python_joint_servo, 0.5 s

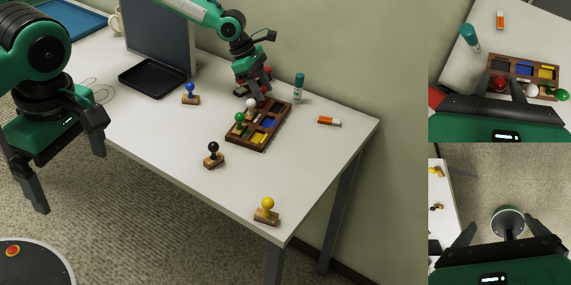R joints 107 12 -89 84 -74 96 -107, 578 36 337, 0 0 -100, 0 -100 0, 110. L joints 88 79 -111 71 108 -38 -17, 610 715 58, 51 -2 -86, -2 -100 1, 45. Torso joints 606. Camera 952 -249 774, -35 66 -67, 89 45 -1
right.servo_j([1.867, 0.208, -1.551, 1.467, -1.291, 1.678, -1.864])
right.gripper.move(0.110)
left.servo_j([1.541, 1.380, -1.943, 1.235, 1.877, -0.667, -0.296])
left.gripper.move(0.045)
torso.move(0.606)

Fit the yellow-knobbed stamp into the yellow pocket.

right.servo_j([1.867, 0.207, -1.551, 1.465, -1.291, 1.679, -1.865])
left.servo_j([1.617, 1.412, -1.841, 1.335, 1.864, -0.856, -0.435])
